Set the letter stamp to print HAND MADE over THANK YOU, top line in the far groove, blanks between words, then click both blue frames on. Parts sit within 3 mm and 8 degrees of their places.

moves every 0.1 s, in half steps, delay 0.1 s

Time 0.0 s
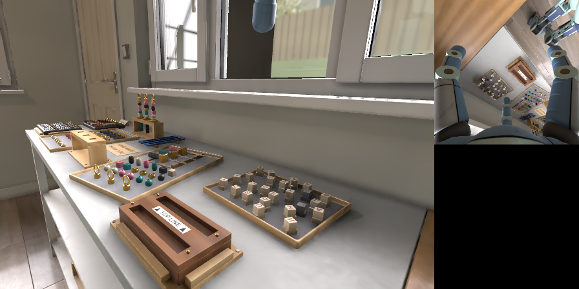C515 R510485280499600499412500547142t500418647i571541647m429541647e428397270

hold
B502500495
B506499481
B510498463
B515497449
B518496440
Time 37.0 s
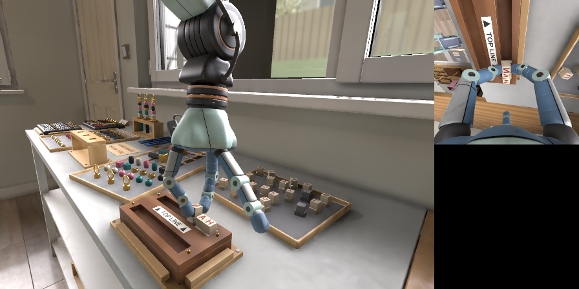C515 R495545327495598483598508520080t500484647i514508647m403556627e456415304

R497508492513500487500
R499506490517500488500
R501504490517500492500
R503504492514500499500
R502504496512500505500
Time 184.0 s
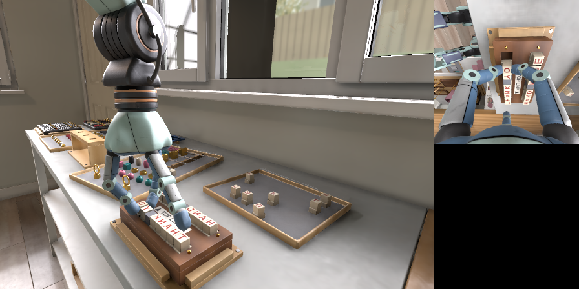C515 R473546331503600495598498522080t500485647i514508647m403556627e444408302

R502502498
hold
hold
Rt500498500i502501500
hold
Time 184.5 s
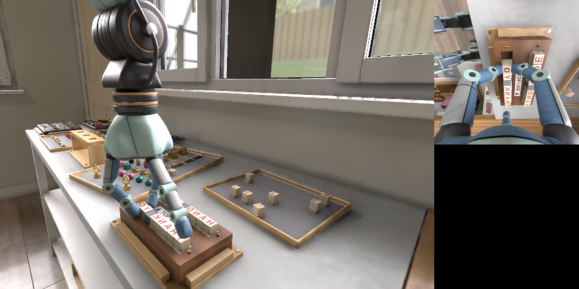C515 R473547330501600500598499522080t500484647i515508647m403556627e445407301

hold
Rt500498500i502501500
Ri502501500
Rt500497500
Ri501501500
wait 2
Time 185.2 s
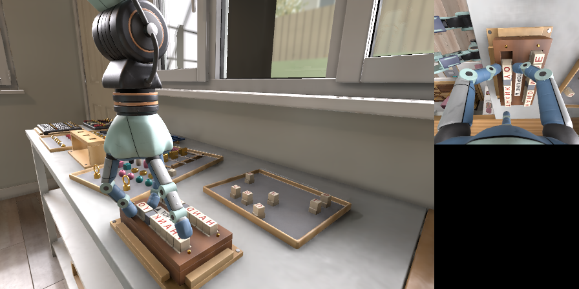C515 R473547330501600500598499522086t500480647i518510647m403556627e445407301

R500486500
R504472500
R528466505500504500500
R553470511500510502500
R575480516500512502500
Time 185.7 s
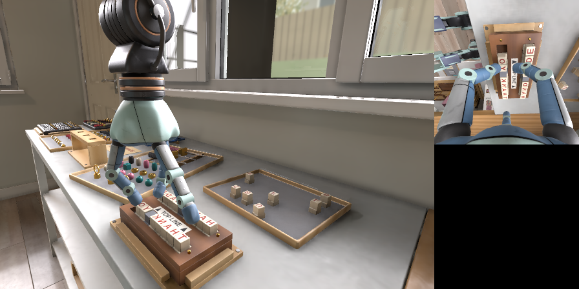C515 R477541331501600500598499520086t500479647i518510647m403556627e443405298

R589488519500512500500
R594496520500510498500
R596502520500510498500
R592506520500510500500
R589510519502510500500
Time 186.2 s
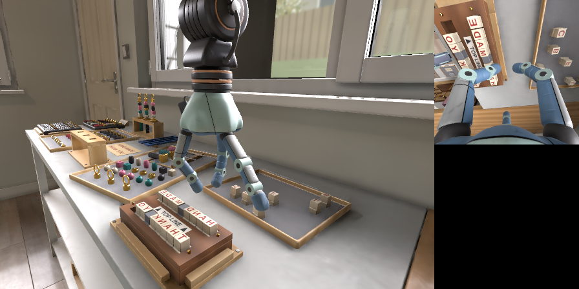C515 R501539337500600499600500509086t500479647i518510647m403556627e453411301

R583514516502510498500
R569516513500510498500
R555518512500510498500
R541522508500508500500
R524520504
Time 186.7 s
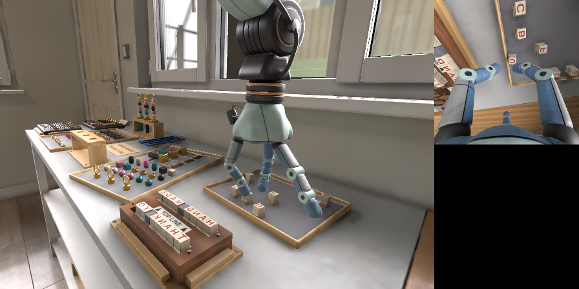C515 R520543341500600500600500500086t500479647i518510647m403556627e465422305

R512516503
hold
R500502500
hold
hold
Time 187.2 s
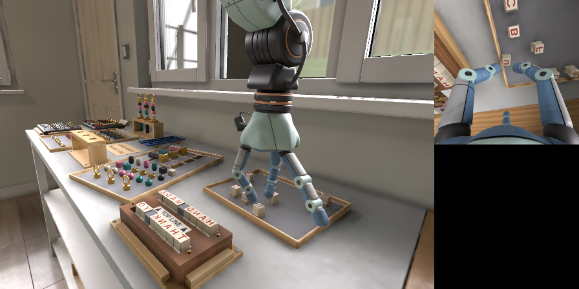C515 R523546341500600500600500499086t500479647i518510647m403556627e468426306

hold
R500510500
R498520502
R498524502
R498524500
R500518500
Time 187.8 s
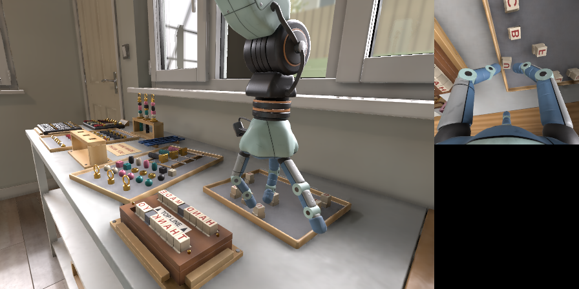C515 R523550341500600500600500499086t500479647i518510647m403556627e469428307

R500512500
R500506500
R500502500
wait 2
Rt500502500i498499500
hold
Rt500502500
Rt500503500i498499500
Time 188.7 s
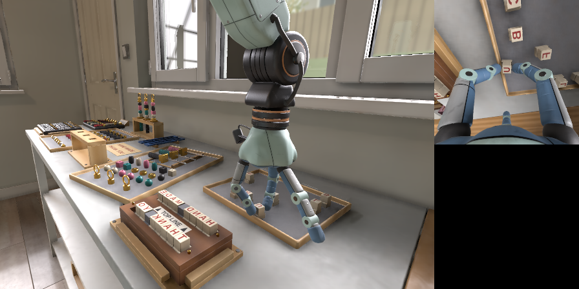C515 R522553341500600500600500499084t500481647i517509647m403556627e470429308

Rt500503500i498499500
Ri497499500
hold
Rt500502500i497498499
Rt500503499i496498498
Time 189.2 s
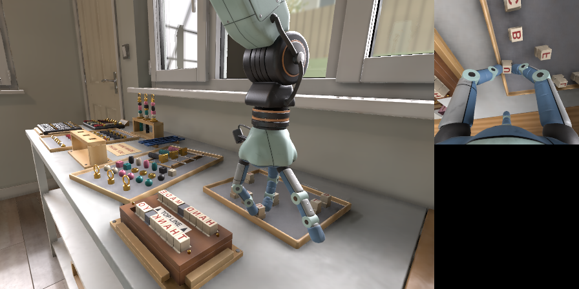C515 R522553341500600500600500499081t500484647i515509647m403556627e470429308

Ri496497498
Rt500503499
Ri497496499
R500496500i498495499
R500480500t500502499
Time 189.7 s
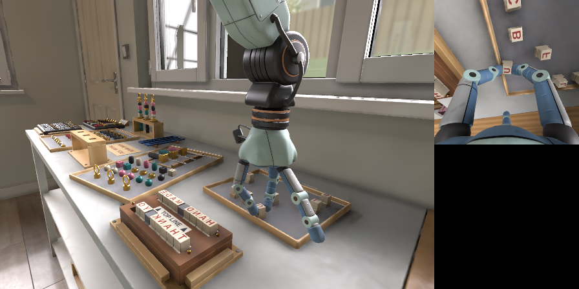C515 R522553341500600500600500499080t500485647i514509647m403556627e470429308

R498464500500496500500
R494458499498478500500
R488460501496456500500
R482470502496440500500
R476480504496430502500
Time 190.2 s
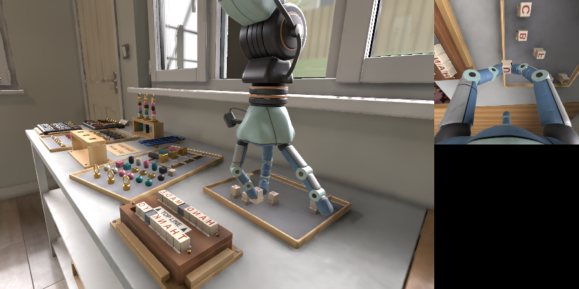C515 R521543341500600498598500521080t500484647i514508647m403556627e466424306

R472484503494426501500
R468488503494428503500
R464488502494428503500
R460490502493428505500
R456492501493426505500
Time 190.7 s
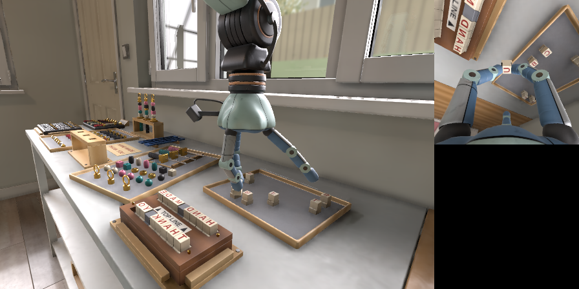C515 R512539342501600494561505579080t500484647i514508647m403556627e461420306

R454492501493426505500
R450492501493428507500
R448494501493428509500
R446496500495428510500
R446496500495428510500
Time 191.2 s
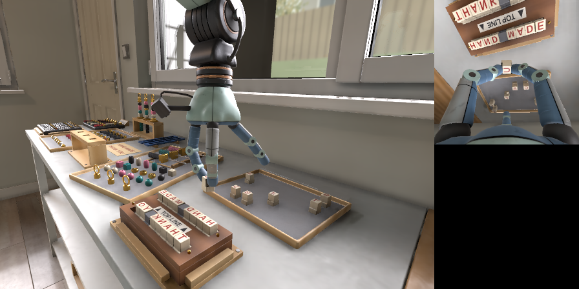C515 R498537342500599488496512599080t500484647i514508647m403556627e454415306

R446498500493426509500
R448498499493428509500
R446500498495428512500
R448502497495428514500
R450502497493428513500
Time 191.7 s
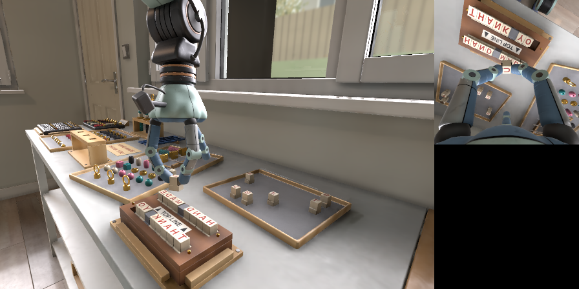C515 R484537341501599483432513573080t500484647i514508647m403556627e447411306

R452502497493428513500
R456504498494430516500
R458504496494430516500
R464504496495434514500
R472504497495442514500
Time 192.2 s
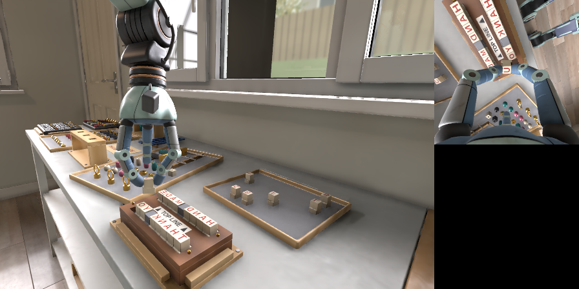C515 R471538340501597478401504513080t500484647i514508647m403556627e442409307

R478506496497454512500
R482506496497464510500
R488506499497474506500
R492508499498484504500
R496506500500492502500
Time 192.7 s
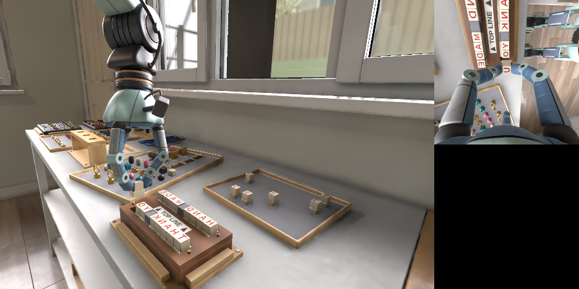C515 R466539339502597475403495476080t500484647i514508647m403556627e440409308

hold
hold
hold
hold
R500508500500504504500
R500516502497506508500
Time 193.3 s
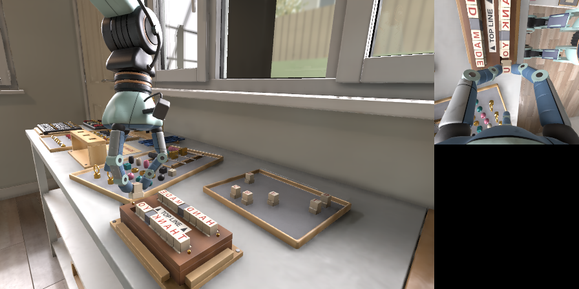C515 R466540339501597475403495475080t500484647i514508647m403556627e441410309

R502518500
R504512496
R503506494500502500500
R502506496
R502508500
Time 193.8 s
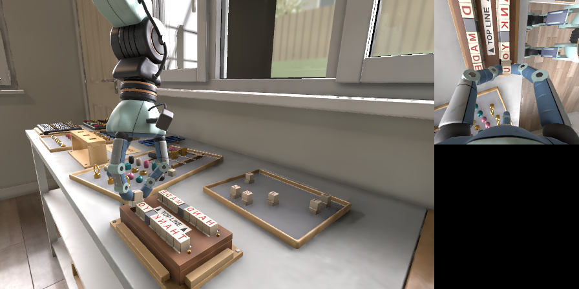C515 R466544338497596474403491478080t500484647i514508647m403556627e443412311

R502508500
R502504500502500500500
R504502502504500502500
R504502502506500505500
R504504500508502505500
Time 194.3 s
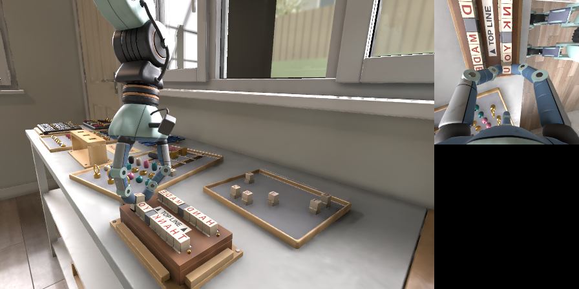C515 R467545339496597476403490478080t500484647i514508647m403556627e444413311

R500504496514502501500
R499504494518502498500
R497506492523500494500
R497506494523500492500
R498504496515500495500
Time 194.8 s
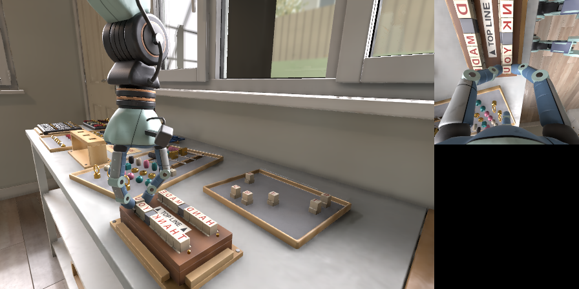C515 R467546338498600493403496477080t500484647i515508647m403556627e443409306

R500500500504500498500
R500500500
hold
hold
hold
